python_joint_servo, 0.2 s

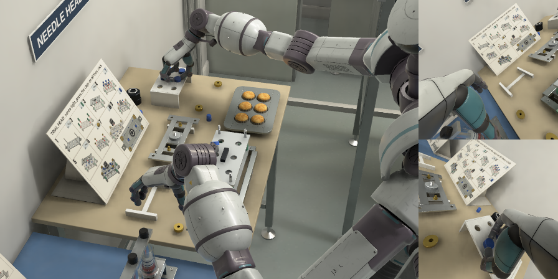R joints 59 45 -12 35 73 -70 -66, 773 -694 65, 4 2 -100, 86 51 5, 11, tips 24 35 133, 26 79 135, 8 54 82. L joints 54 33 -50 114 33 -85 41, 655 52 164, 0 0 -100, -96 27 0, 119, tips 22 14 152, 30 -130 153, 6 -130 155. Torso joints 554. Base. Camera 322 1166 1349, 14 -76 -64, -99 -16 -3
right.servo_j([1.030, 0.777, -0.210, 0.618, 1.275, -1.227, -1.158])
right.gripper.move(0.011)
right.move_thumb(0.024, 0.035, 0.133)
right.move_index(0.026, 0.079, 0.135)
right.move_middle(0.008, 0.054, 0.082)
left.servo_j([0.949, 0.584, -0.873, 1.996, 0.571, -1.481, 0.716])
left.gripper.move(0.119)
left.move_thumb(0.022, 0.014, 0.152)
left.move_index(0.030, -0.130, 0.153)
left.move_middle(0.006, -0.130, 0.155)
torso.move(0.554)
base.move(0.000, 0.000, 0.000)

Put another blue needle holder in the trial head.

right.servo_j([1.028, 0.779, -0.208, 0.625, 1.275, -1.229, -1.154])
right.gripper.move(0.008)
right.move_thumb(0.025, 0.036, 0.132)
right.move_index(0.026, 0.076, 0.134)
right.move_middle(0.008, 0.055, 0.081)
left.servo_j([0.950, 0.584, -0.873, 1.996, 0.571, -1.482, 0.716])
left.move_index(0.030, -0.130, 0.154)
left.move_middle(0.006, -0.131, 0.155)
